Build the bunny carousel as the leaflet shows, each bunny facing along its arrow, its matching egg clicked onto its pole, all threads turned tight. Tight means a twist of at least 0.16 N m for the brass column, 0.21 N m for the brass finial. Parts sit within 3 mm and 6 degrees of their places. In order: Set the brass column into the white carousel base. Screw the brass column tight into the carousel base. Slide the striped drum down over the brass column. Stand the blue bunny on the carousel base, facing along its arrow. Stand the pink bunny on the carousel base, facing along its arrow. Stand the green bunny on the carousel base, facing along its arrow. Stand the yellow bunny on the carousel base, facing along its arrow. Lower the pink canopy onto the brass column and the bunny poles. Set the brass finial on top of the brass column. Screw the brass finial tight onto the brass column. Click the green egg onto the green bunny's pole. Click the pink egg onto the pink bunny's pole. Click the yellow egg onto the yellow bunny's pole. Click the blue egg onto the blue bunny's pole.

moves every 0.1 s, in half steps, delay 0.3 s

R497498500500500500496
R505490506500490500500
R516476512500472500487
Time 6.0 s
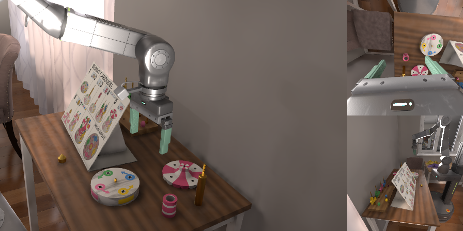C527 R494620442500600500433500574110e410526426

R534480523500446500500
R550498536500418500490
R561520545500402500500
R564532545500398500491
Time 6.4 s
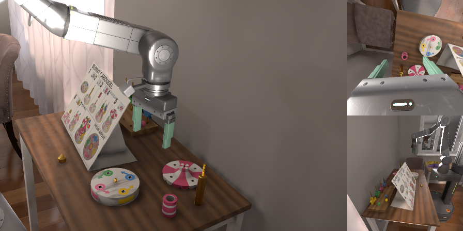C527 R496617444500600500423500563097e411526426

R564536545501398499500
R564538545501398499490
R563540543501398499500
R563542543501398499491
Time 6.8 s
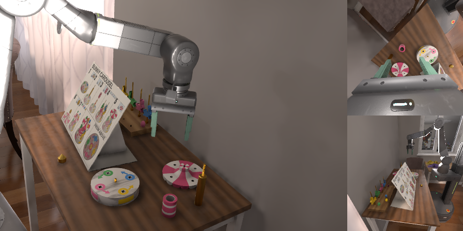C527 R510622453499600500400499497078e423531433

R563542543501398499500
R561546545500398497492
R558554542500402497500
R553560539500410500500
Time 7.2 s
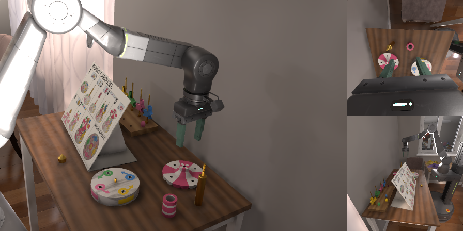C527 R524631463499600500430500428059e438540440

R539560529500432500500
R522556515501462499500
R507542505501484499500
R500526500
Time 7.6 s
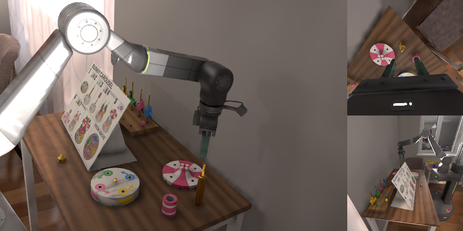C527 R537643472499600499492499400051e451552448

R497512500
hold
R497498500
hold
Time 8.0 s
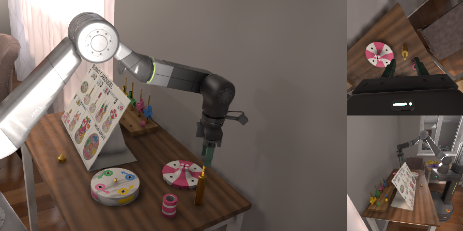C527 R539652473499600500504500400051e456557451

hold
hold
hold
R494496500
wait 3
R497518500
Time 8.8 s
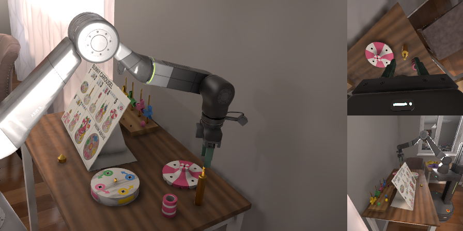C527 R539652473500600500504500400051e456557451

R497542500
R497564500
R497572500
R497568500
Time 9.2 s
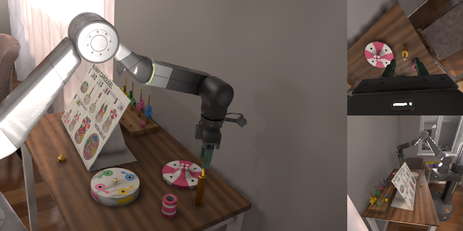C527 R538655473500600500504500400051e456557451

R497556500
R497538500
R497524500
hold
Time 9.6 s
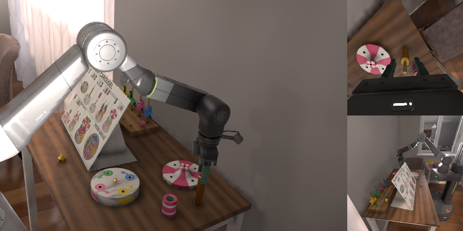C527 R538669473499600500504500400051e461563453

hold
hold
R499498499499498499460
R499498499499498499460
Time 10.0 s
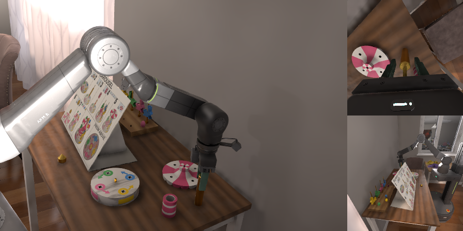C527 R538674473500600500504500400051e462566454

R497498500501500499460
R497498500501500499460
R497498500500500500474
hold
hold
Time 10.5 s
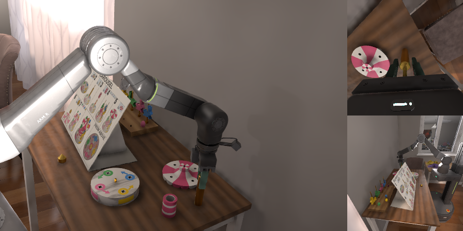C527 R538674473500600500504500400026e462565454

hold
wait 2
R489474499500498500500
R473450503500496500500
R443436508500488500500
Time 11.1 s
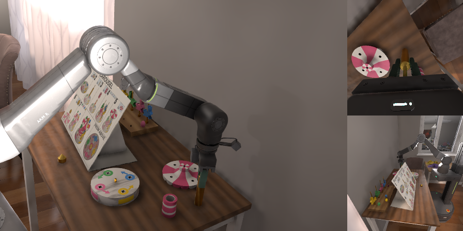C527 R538674473500600500504500400025e462565454

R414438512500480500500
R394446514500476500500
R387456515500474500500
R384462514500474500500
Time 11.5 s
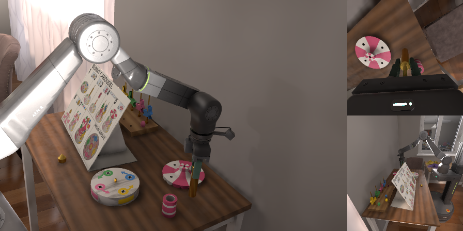C527 R530665474500600500511500401025e456558453

R383466516500474500500
R382470514499474501500
R383472516499474501500
R384478514501474501500
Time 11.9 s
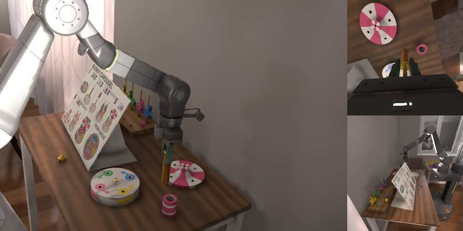C527 R506655477501600500530500404025e438543451

R389486513501474501500
R407506510500478500500
R430524509500484500500
R461534505
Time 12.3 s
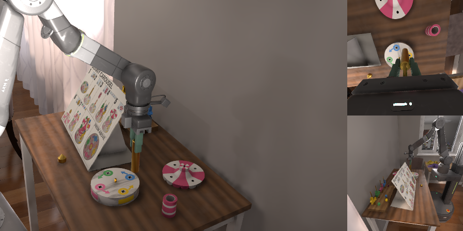C527 R481651481501600500548500412025e420533447

R487534501
R500528500
R500518500500498500500
R499508499
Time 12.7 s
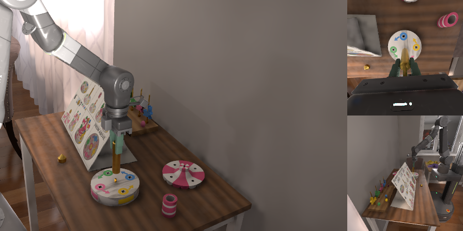C527 R468656482501600500556499417025e413531447

R499500499500500500500
hold
hold
hold
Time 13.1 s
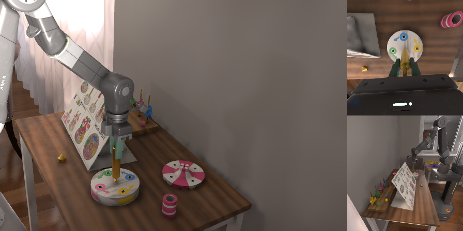C527 R469660482501600500557500418025e416532449

hold
R500498497
hold
hold
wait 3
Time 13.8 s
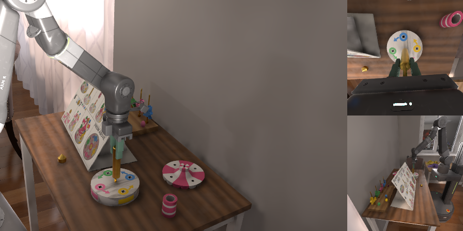C527 R469660482501600500556500417025e416532449

hold
R496500498
R496504498
R496508498
R497512500
R499512499
R499510499
R499506499
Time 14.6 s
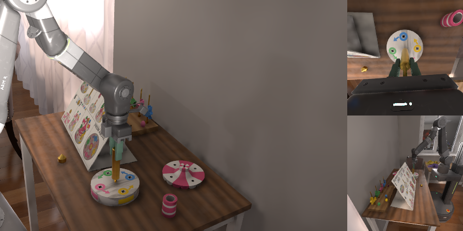C527 R468661482501600500556500417025e416533450

hold
hold
hold
R499502499
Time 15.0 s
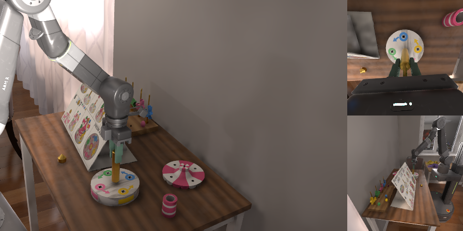C527 R468664482501600500556500417025e418534451

R499508499501504499500
R499506499501526499500
R497502497500552500500
R499502499500580500500
R497502500500600500500
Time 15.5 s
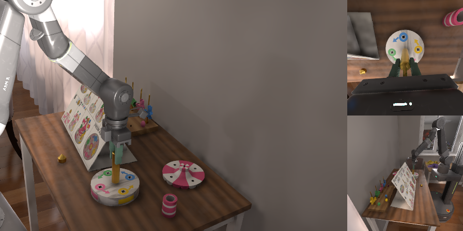C527 R468665482501600500554500416026e418534452

R497502500500608500500
R499502499500612500500
R499502499500612500500
R499502499500612500500
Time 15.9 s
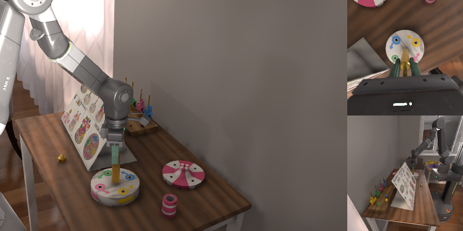C527 R468665483501600500494500400025e418534452

R499502499500612500500
R499500499500612500500
R499500499500612500500
R500502497500612500500
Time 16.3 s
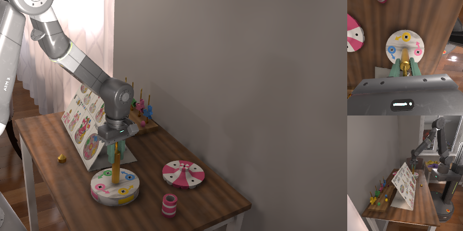C527 R468665483500600499422500437025e418534453

R500502497500612500500
R500502497500612500500
R500502497500612500500
R500502497500610500500
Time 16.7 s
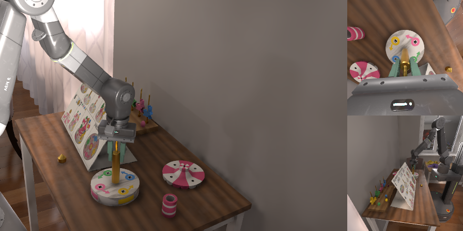C527 R469665483500600499401500515025e419535453

R500502497500610500500
R499502496500612500500
R499502496500612500500
R499502496500612500500
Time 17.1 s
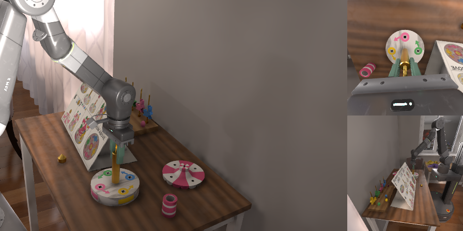C527 R469665483499600500444500583025e419535453

R499502496500612500500
R499500496500612500500
R499500496500610500500
R497502497500610500500
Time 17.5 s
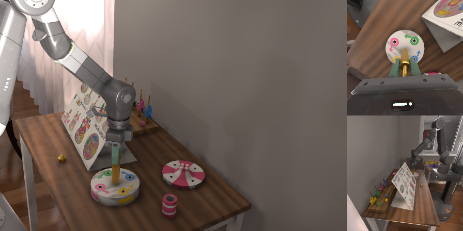C527 R469665483499600501524500597025e419535452

R497502497500612500500
R497502497500612500500
R497502497500612500500
R497502497500608500500
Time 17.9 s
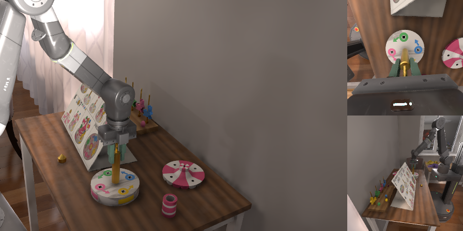C527 R469665482500600501588500548025e419534452

R497502497500590500500
R497500497500568500500
R497500497500538500500
hold
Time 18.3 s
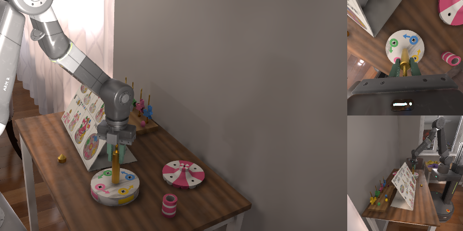C527 R469665482501600501596500470025e419534452

hold
R497502497500500500511
hold
hold
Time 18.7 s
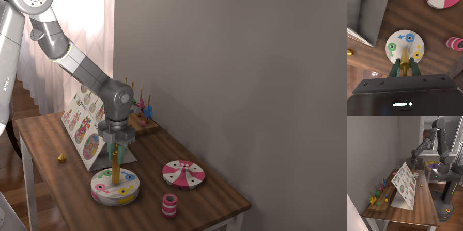C527 R469665482501600501586500448025e418534452

hold
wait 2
R499498499500494500500
R500498500500474500500
R500498500500448500500
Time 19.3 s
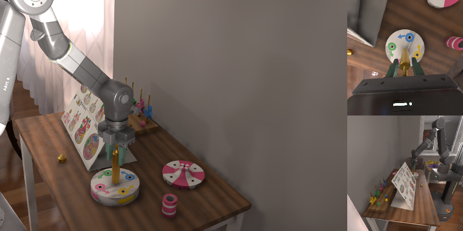C527 R468665482501600501586500448036e418534452

R500498500500420500500
R499498499500400500500
R499500499500390500500
R500500500500388500500
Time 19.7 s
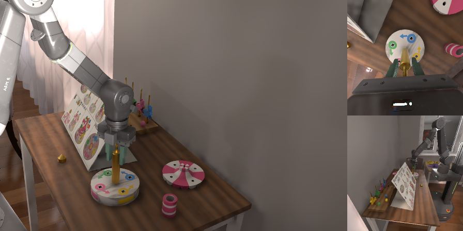C527 R469665482500600500594500466036e419534452

R500498500500388500500
R500498500500388500500
R499498501500390500500
R499500501500390500500
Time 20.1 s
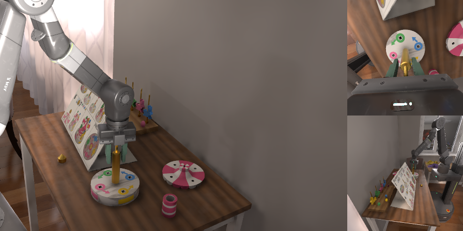C527 R469665482500600500590500543036e419535452

R499500499500388500500
R499498499500388500500
R499498499500388500500
R499498499501388499500
